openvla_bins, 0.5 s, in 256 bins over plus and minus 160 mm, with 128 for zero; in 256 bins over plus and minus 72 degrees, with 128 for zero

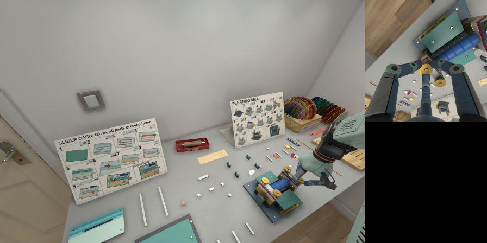R 495 244 579, 1 80 60, -70 -43 57, 21, tips 0 -18 146, 17 9 146, -16 9 146. Base. Camera 668, 0 -80 -60

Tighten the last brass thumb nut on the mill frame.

128 128 128 129 210 191 11 128 128 128 128 128 128 128 128 128 128 128 128
